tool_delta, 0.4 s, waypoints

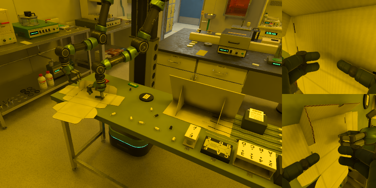R -431 670 1231, 63 73 -27, 65 -69 -32, 34, tips 0 -26 130, 12 25 130, -12 25 130. L -319 745 1170, -51 84 19, 78 54 -33, 31, tips 0 23 126, 12 -25 130, -12 -25 130. Base. Camera 1608, 2 52 85, 100 -4 0

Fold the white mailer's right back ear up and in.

R411435498511477526501t500500500i500500500m500500500 L510511515503502498525t500526508i500500500m500500500 B500500500
